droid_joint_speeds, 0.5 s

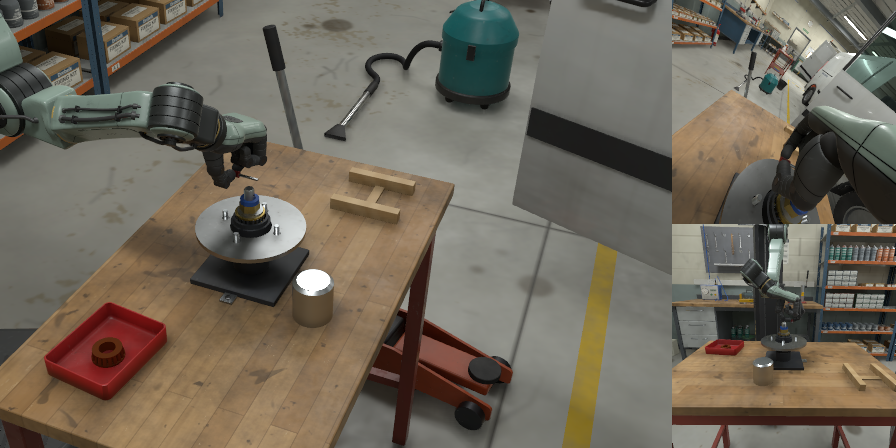R joints 33 24 85 50 -102 -74, 603 -141 163, 10 17 -98, 55 81 20, 0, tips 22 42 128, 25 65 131, 8 54 76, -14 51 68. Torso joints 729. Base. Camera 681 -1312 898, 7 81 -58, 100 -6 4

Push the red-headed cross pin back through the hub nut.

[0.12, -0.01, -0.05, 0.04, -0.13, -0.20, 1.00, 0.000, 0.000, 0.000, 0.000, 0.000, 0.000, 0.000, 0.000, 0.000, 0.000, 0.000, 0.000, 0.000, 0.000, 0.000, 0.000]
